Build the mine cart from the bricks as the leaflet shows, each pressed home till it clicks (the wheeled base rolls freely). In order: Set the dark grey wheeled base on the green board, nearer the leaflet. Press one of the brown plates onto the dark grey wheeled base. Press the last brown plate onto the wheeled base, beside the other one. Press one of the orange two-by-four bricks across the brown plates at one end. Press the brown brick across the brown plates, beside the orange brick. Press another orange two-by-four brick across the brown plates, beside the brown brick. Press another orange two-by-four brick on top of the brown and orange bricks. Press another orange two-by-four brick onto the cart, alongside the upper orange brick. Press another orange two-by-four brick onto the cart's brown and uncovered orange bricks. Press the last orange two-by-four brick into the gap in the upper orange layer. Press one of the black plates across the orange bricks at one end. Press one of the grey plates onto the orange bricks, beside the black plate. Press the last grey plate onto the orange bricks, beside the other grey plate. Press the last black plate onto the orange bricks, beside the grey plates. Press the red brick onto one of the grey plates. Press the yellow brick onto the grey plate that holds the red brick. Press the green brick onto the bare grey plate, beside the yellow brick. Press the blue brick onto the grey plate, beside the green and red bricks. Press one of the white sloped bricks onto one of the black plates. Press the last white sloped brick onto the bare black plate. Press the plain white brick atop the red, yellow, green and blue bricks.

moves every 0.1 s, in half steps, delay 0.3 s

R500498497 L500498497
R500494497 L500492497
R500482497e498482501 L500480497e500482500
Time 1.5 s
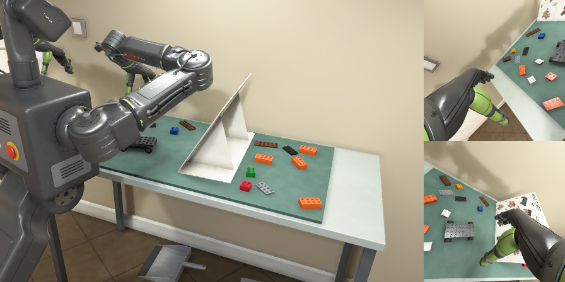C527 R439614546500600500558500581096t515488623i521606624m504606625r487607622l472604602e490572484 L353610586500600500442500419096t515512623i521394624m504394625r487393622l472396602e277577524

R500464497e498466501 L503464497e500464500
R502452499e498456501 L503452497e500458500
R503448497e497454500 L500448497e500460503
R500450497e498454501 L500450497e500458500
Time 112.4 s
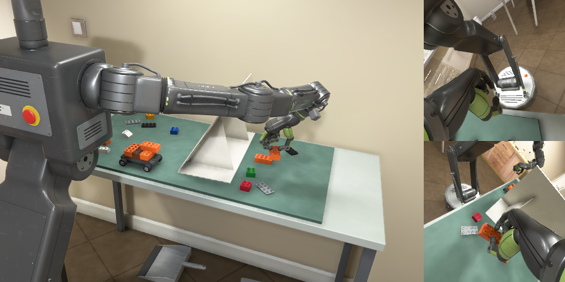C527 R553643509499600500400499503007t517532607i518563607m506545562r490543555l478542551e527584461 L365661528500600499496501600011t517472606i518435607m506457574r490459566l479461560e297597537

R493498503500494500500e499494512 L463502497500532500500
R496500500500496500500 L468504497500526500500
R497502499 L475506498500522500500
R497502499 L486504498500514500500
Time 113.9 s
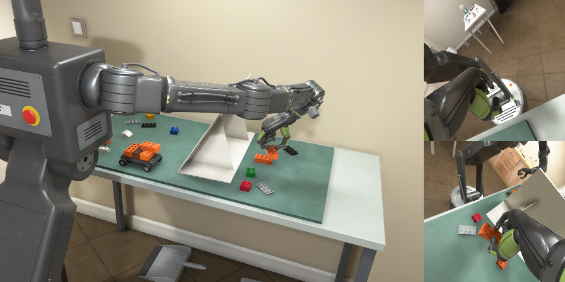C527 R552643511499600500400499495007t517532607i518563607m506545562r490543555l478542551e526584464 L353664527500600499536501593011t517472606i518435607m506457574r490459566l479461560e296596536

B500501499
B502504491
B504511477
B507519461
B510525448
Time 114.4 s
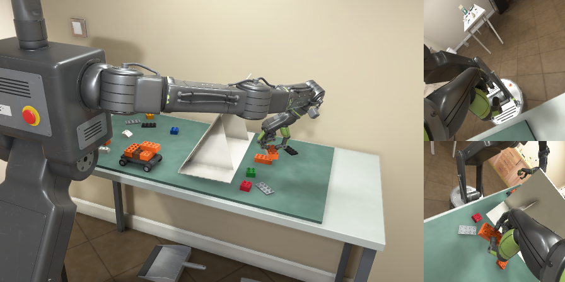C527 R552643510499600500400499495007t517532607i518563607m506545562r490543555l478542551e526584463 L353664527500600500536500593011t517472606i518435607m506457574r490459566l479461560e296596537

B513529438
B514532433
B514532433
B513529438
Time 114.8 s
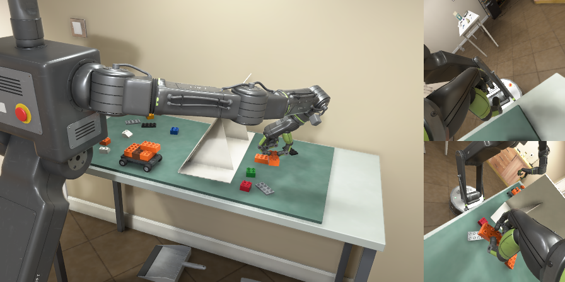C527 R552643498499600500400499506007t517532607i518563607m506545562r490543555l478542551e521584455 L355664536500600500546500589011t517472606i518435607m506457574r490459566l479461560e299596551

B511525446
B508519458
B505512473
hold
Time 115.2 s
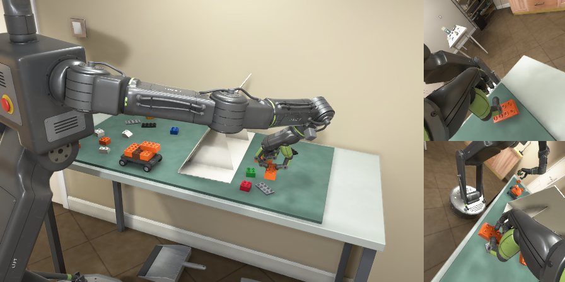C527 R547643478499600500403499526007t517532607i518563607m506545562r490543555l478542551e508584441 L363665554500600499563501578011t517472606i518435607m506457574r490459566l479461560e311596580

hold
hold
hold
hold
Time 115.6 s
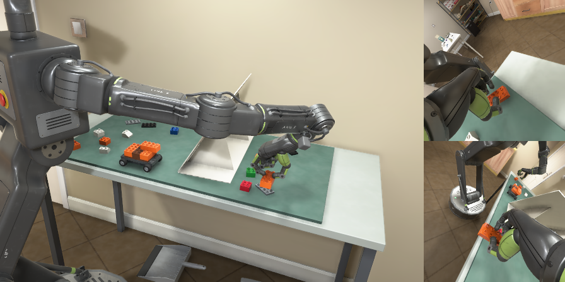C527 R544643469500600500406499534007t517532607i518563607m506545562r490543555l478542551e503584435 L367665561500600499569501572011t517472606i518435607m506457574r490459566l479461560e318596591

hold
hold
hold
hold
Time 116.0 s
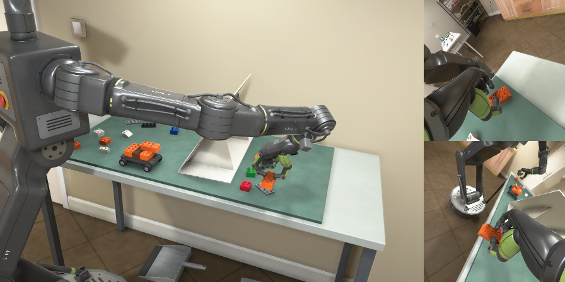C527 R545643468499600500406499534007t517532607i518563607m506545562r490543555l478542551e503584435 L367664560500600500569501572011t517472606i518435607m506457574r490459566l479461560e318596591

R499484499
R497466500
R494446500
R487430502500496500500
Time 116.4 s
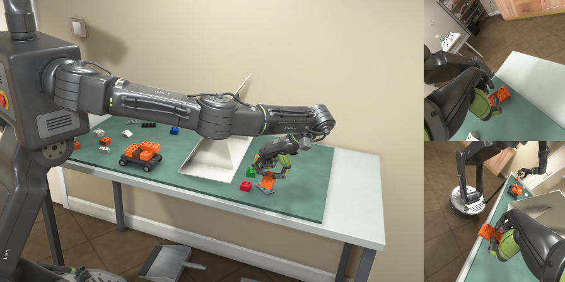C527 R545643468499600500406499534007t517532607i518563607m506545562r490543555l478542551e503584435 L367664560500600500569500572011t517472606i518435607m506457574r490459566l479461560e318596591

R468428508500484500500
R447438513500472500500
R433462516500466500500
R427486519501464501500
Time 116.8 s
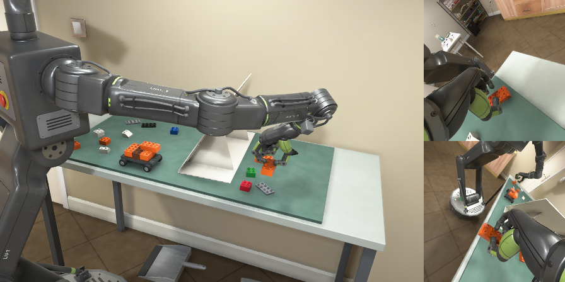C527 R542629469500600500404500529007t517532607i518563607m506545562r490543555l478542551e502579430 L367664560500600500569501572011t517472606i518435607m506457574r490459566l479461560e318596591

R426498521500462503500e494496480
R427500519500462503500
R427498519501464501500
R427498519500464500500
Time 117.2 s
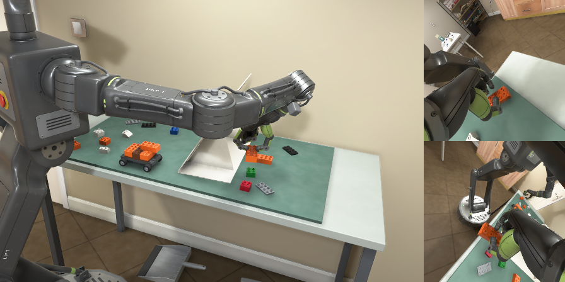C527 R529624472500600500400500505007t517532607i518563607m506545562r490543555l478542551e501578424 L367664560500600500569501572011t517472606i518435607m506457574r490459566l479461560e318596591

R427498519499462501500
R427498519500462503500
R427498519501462501500
R427498519501462501500e505500518
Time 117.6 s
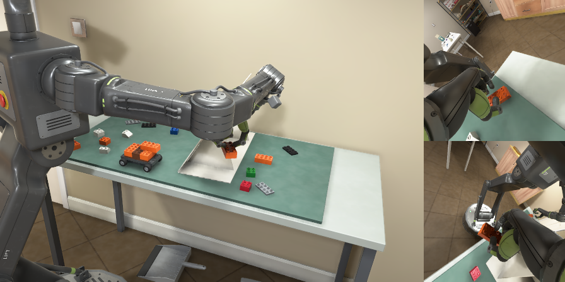C527 R513625477500600500403500477007t517532607i518563607m506545562r490543555l478542551e500577422 L367664560500600500569501572011t517472606i518435607m506457574r490459566l479461560e318597591

R426498521500462503500e508486527
R424502525499464501500e510482536
R421510538500466500500t500508496i501493498e510490553
R415518552501466501500e511496573
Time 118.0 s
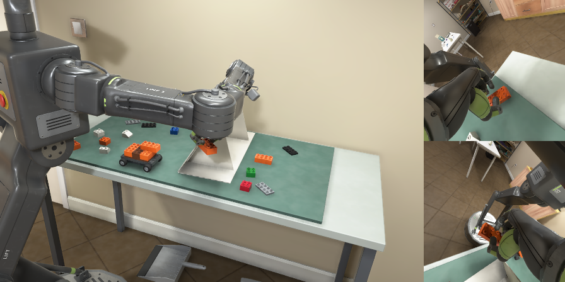C527 R495625482499600500416499446007t517532607i518563607m506545562r490543555l478542551e502577426 L367664560500600500569501572011t517472606i518435607m506457574r490459566l479461560e318597591

R419526564501470501500e507506592
R425532569501474501500e501520602
R426534570501476501500t501508496i502492496e494524604
R426536570500478500500e485524607
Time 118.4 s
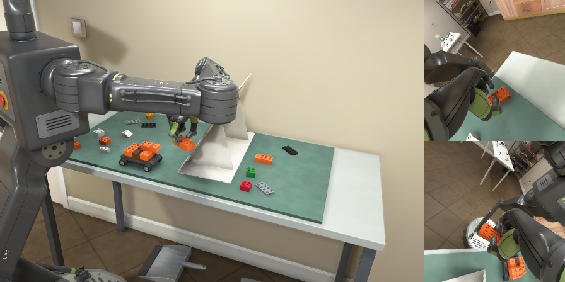C527 R477629493500600500432500426007t517532606i518563608m506545562r490543555l478542551e504576441 L367664560500600500569501572011t517472606i518435607m506457574r490459566l479461560e318597591

R425536572500478500500e475524611
R427534572501478501500e468520604
R432532567501480501500
R438530560501482501500
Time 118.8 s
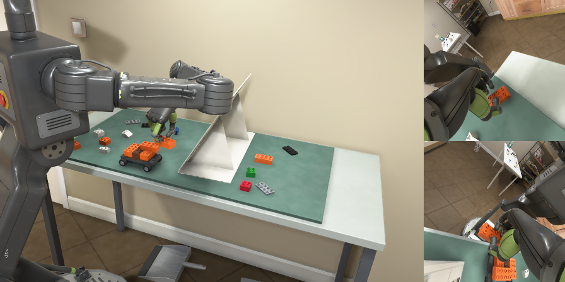C527 R463636507500600499445499417007t517532606i518564609m506545562r490543555l478542551e502580459 L367665561500600499569501572011t517472606i518435607m506457574r490459566l479461560e318596591

R449526548503484500500
R462522535503488500500
R475520521501492501500t501507497i501493496
R489514509501496501500t500504498i500495497
